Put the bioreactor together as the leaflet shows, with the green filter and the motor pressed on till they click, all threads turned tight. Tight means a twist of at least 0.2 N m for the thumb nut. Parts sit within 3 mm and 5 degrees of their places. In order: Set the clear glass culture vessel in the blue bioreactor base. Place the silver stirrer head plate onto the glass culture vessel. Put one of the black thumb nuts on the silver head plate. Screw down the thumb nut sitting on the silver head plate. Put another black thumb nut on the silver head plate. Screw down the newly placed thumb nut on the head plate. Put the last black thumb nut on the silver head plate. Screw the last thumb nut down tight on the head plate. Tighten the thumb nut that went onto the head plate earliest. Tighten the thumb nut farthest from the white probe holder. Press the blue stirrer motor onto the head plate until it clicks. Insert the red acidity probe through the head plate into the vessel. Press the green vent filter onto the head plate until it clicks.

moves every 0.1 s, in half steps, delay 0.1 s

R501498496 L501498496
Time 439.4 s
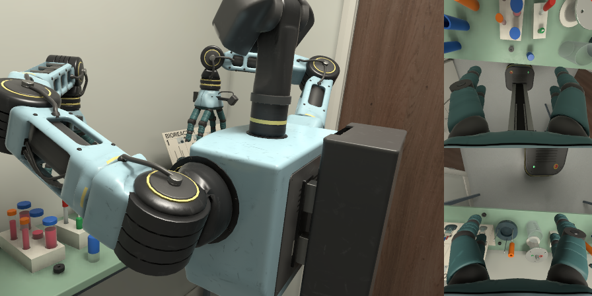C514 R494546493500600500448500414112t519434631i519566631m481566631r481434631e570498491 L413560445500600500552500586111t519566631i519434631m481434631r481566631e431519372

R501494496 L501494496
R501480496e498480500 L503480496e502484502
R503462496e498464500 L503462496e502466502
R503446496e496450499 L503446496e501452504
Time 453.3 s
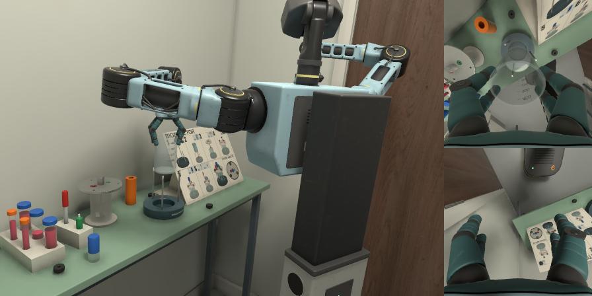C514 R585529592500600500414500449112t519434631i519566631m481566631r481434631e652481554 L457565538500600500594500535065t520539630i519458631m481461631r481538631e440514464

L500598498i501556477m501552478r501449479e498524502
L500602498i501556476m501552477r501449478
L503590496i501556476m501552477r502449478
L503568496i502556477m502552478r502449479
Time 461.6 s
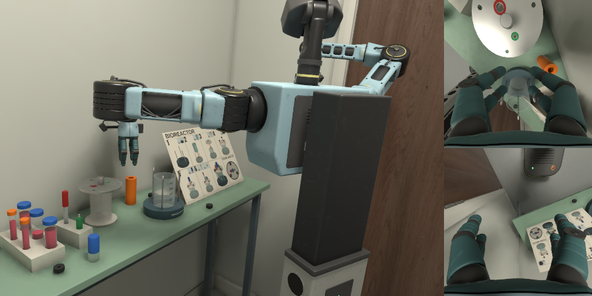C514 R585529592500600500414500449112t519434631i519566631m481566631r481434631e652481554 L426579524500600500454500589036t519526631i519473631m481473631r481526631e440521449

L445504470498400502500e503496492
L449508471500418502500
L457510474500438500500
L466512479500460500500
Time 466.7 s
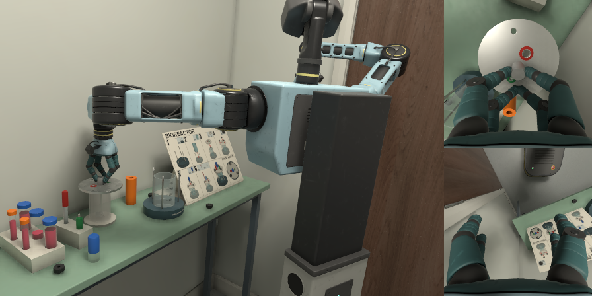C514 R585529592500600500414500449112t519434631i519566631m481566631r481434631e652480554 L410594516500600500402500520014t519515629i519485630m481496631r481505631e440523447

hold
hold
hold
hold
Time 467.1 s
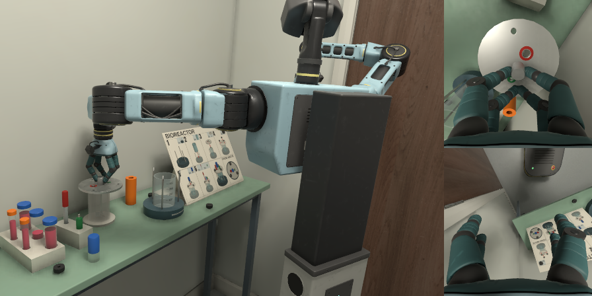C514 R585529592500600500414500449112t519434631i519566631m481566631r481434631e652480554 L410594516500600500402500520014t519515629i519485630m481496631r481505631e440523447

hold
hold
hold
hold
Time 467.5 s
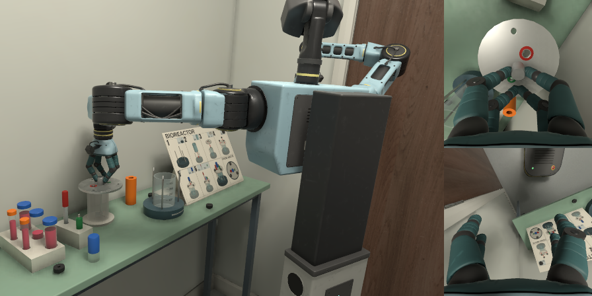C514 R585529592500600500414500449112t519434631i519566631m481566631r481434631e652480554 L410594516500600500402500520014t519515629i519485630m481496631r481505631e440523447

hold
hold
hold
L502482498
L502462498
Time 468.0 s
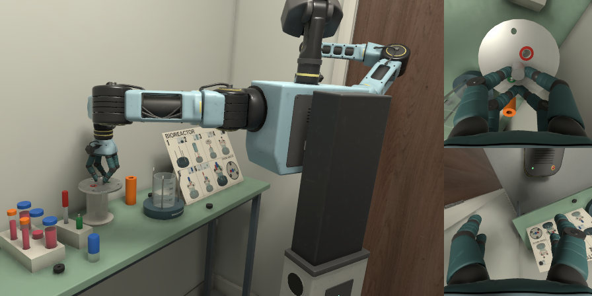C514 R585529592500600500414500449112t519434631i519566631m481566631r481434631e652480554 L410593516500600500402500520014t519515629i519485630m481496631r481505631e440523447

L502430500
L504404501
L504382499
L504376499
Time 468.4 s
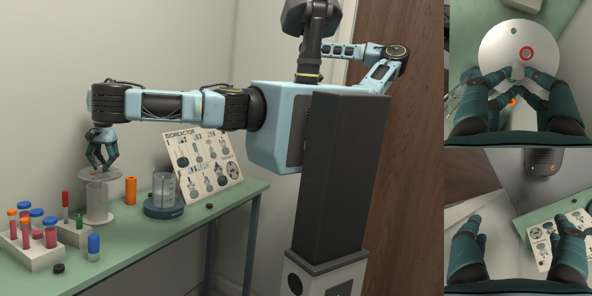C514 R584529592500600500414500449112t519434631i519566631m481566631r481434631e652480554 L410581517500600501402500520014t519515629i519485630m481496631r481505631e440521446

L502390498
L502414498
L502440500t499467479
L502458500e501484510
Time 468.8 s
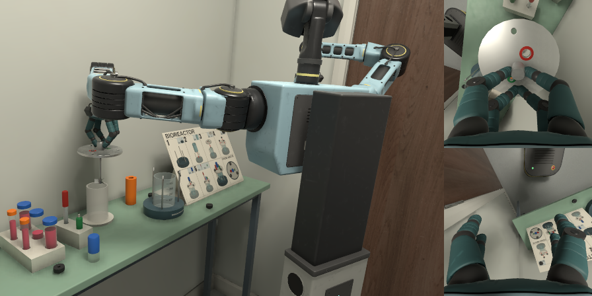C514 R585529592500600500414500449112t519434631i519566631m481566631r481434631e652480554 L410563516500600501402500520014t519515629i519485630m481496631r481505631e440518446

L504466501
L506464499
L516458504
L527454512
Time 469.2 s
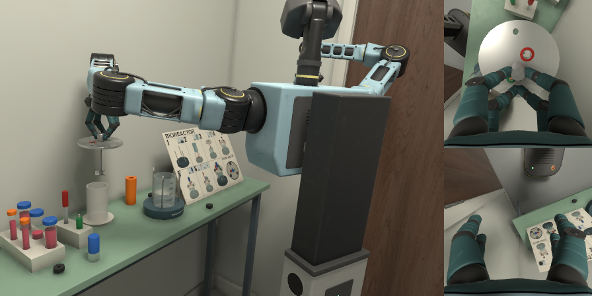C514 R584529592500600500414500449112t519434631i519566631m481566631r481434631e651481554 L410556517500600500402500520014t518515629i519485630m481496631r481505631e440516447

L543460522498498502500
L562472533498496502500
L589484546500494500500
L611492557500492500500
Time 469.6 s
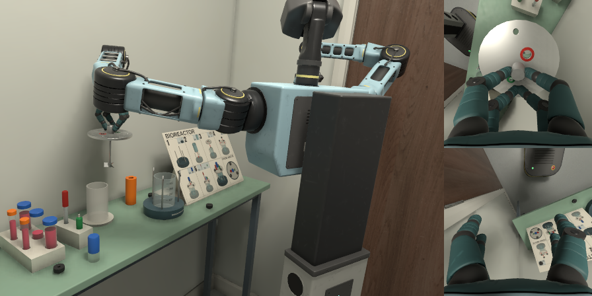C514 R584529592500600500414500449112t519434631i519566631m481566631r481434631e651481554 L418550521499600500402499518014t518515629i519485630m481496631r481505631e440514450

L624496565500490500500
L630498568500490498500e500480559
L624498565500490498500e503476565
L613500558500490498500
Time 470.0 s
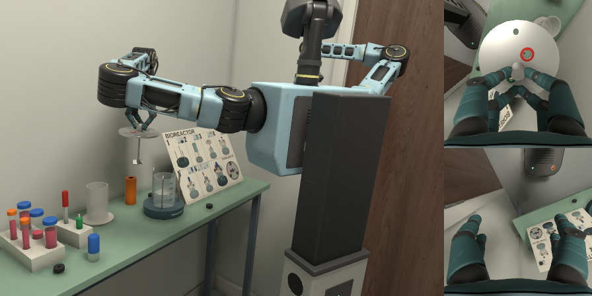C514 R585529592500600500414500449112t519434631i519566631m481566631r481434631e651481554 L440550533499600500401499513014t518515629i519485630m481496631r481505631e440512457

L591510544
L568522533500496498500
L544536520t501468479i500547457
L525542511
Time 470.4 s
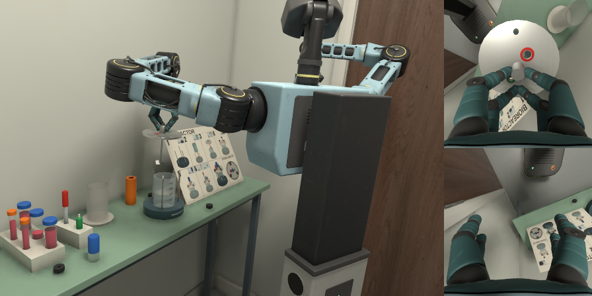C514 R585529592500600500414500449112t519434631i519566631m481566631r481434631e652481554 L456553542499600499400499509014t518515629i519485630m481496631r481505631e441509467

L512538504
L506530499
L502526498
L502532498
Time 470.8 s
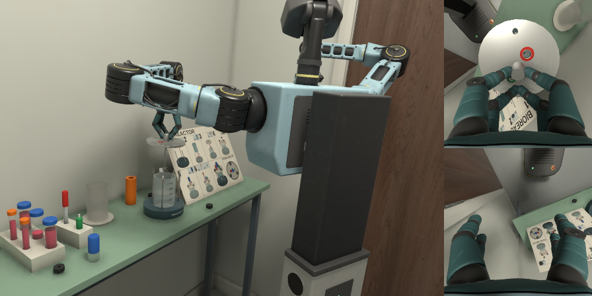C514 R585529592500600500414500449112t519434631i519566631m481566631r481434631e652481554 L458560543500600500400500509014t518515629i519485630m481496631r481505631e440512469

L500552498
L501572496
L501582496
L500580498
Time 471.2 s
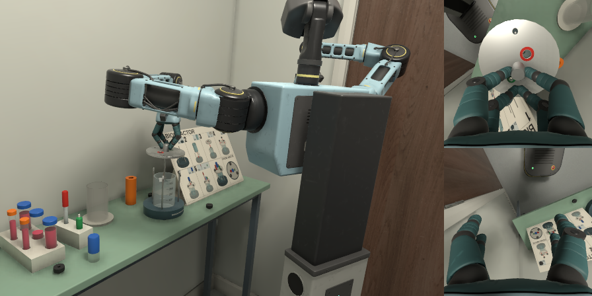C514 R585529592500600500414500449112t519434631i519566631m481566631r481434631e652481554 L458571543500600500400500509014t518515629i519485630m481496631r481505631e440515469

L500562498
L503542496
L503524496
L503514496
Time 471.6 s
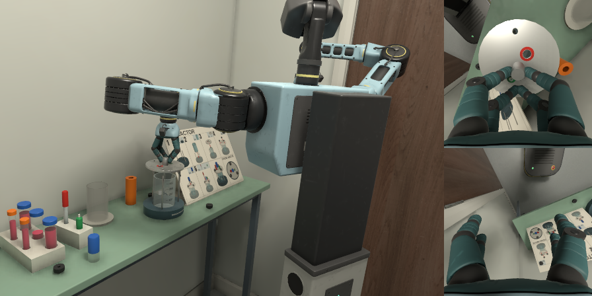C514 R585529592500600500414500449112t519434631i519566631m481566631r481434631e652481554 L458582543500600500400500509014t518515629i519485630m481496631r481505631e440519469

hold
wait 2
L500498498
L500500498500496498500t500468480i499547456
L498502498499494496500
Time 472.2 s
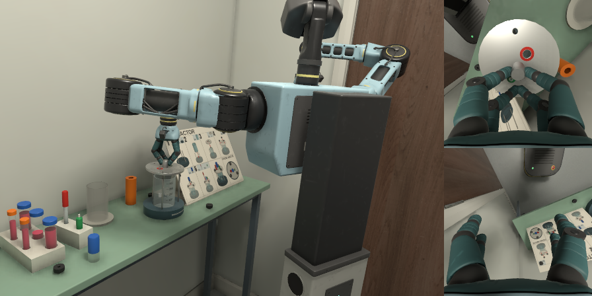C514 R585529592500600500414500449112t519434631i519566631m481566631r481434631e652481554 L458583543500600500400500509014t518515629i519485630m481496631r481505631e440520469

L500504498499494496500e501498506
L500506498
L500508498
L500510498
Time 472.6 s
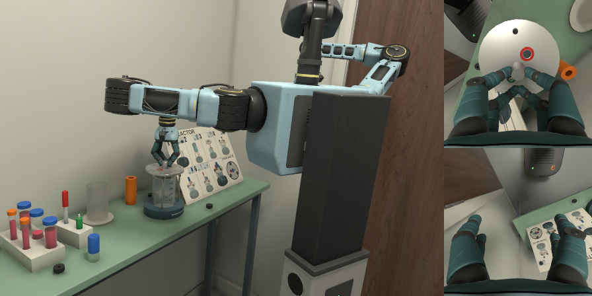C514 R585529592500600500414500449112t519434631i519566631m481566631r481434631e652481554 L457585543502600499400502505014t518515629i519485630m481496631r481505631e440520469

L502510498
L502508498
L500508498
L500508498
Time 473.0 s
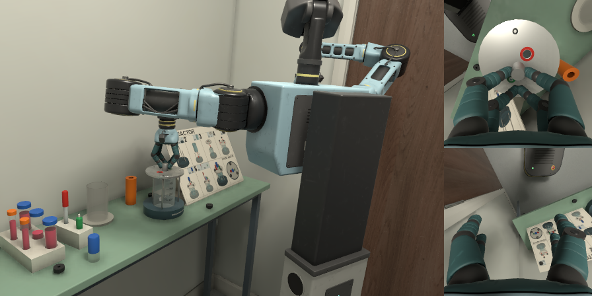C514 R585529592500600500414500449112t519434631i519566631m481566631r481434631e652481554 L457587543502600499400502505014t518515629i519485630m481496631r481505631e440521469

L500508498
L503508496
L503508496i499547455
L502508498i499547455
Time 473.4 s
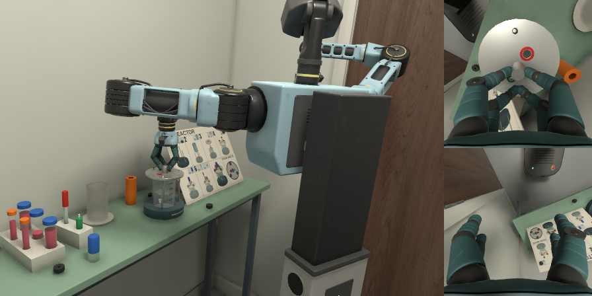C514 R585529592500600500414500449112t519434631i519566631m481566631r481434631e652481554 L457589543502600499400502505014t518515629i519485630m481496631r481505631e440521469

L500506498i499547455
Li499547455
L500496498i499547456
Li499547456
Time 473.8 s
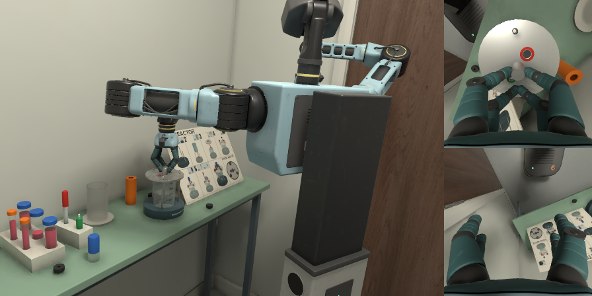C514 R585529592500600500414500449112t519434631i519566631m481566631r481434631e652481554 L457590543502600499400502505014t518515629i519485630m481496631r481505631e440522470

Li499547455
Li499547455
Li499547455
Li499547455
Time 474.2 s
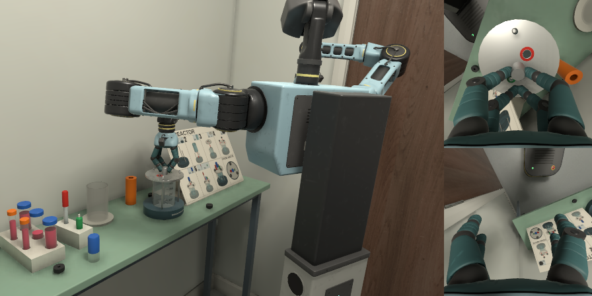C514 R585529592500600500414500449112t519434631i519566631m481566631r481434631e652481554 L457590543502600499400502505014t518515629i519485630m481496631r481505631e440522470

L502500498t500482492i499530483m500529480r500471480
Lt501500500i500499500m500501500r500501500
Lt500502500i500498500m500498500r500502500
Lt500504500i500496500m500496500r500504500
Lt500510500i500491500m500485499r500514499
Lt500512501i500489500m500482500r500516500
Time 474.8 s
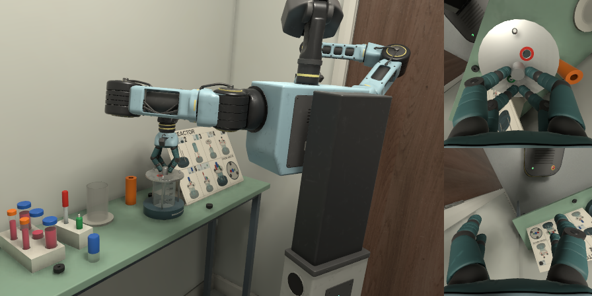C514 R585529592500600500414500449112t519434631i519566631m481566631r481434631e652481554 L457590543502600499400502505020t518518630i519482631m481493632r481508631e440522470

Lt500506501i500495500m500485500
Lt500499501r500507500
hold
hold
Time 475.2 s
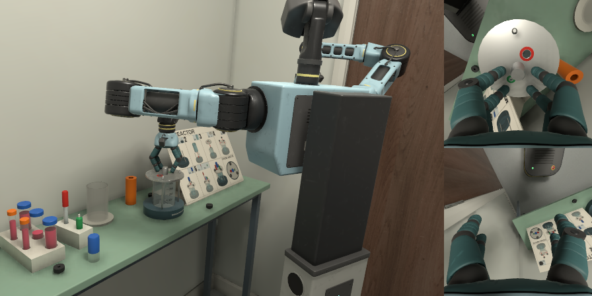C514 R585529592500600500414500449112t519434631i519566631m481566631r481434631e652481554 L457590543502600499400502505037t519527631i519474631m481476631r481523631e440522470

hold
L500482498
L500464498t500501500m500499500r500501500
L498452502502500498500
